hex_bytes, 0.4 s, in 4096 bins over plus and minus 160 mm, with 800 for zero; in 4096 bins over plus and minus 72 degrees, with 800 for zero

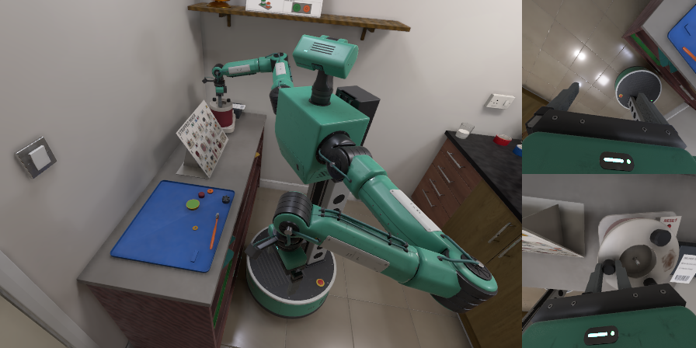R -223 691 1558, 0 100 0, -14 1 99, 24. L 90 586 341, 0 100 0, -37 0 93, 110. Base. Camera 900, 4 63 77, 100 -7 0

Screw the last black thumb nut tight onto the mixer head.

8017FF7FB7F87FE37DAD4800800800800800800000800800800
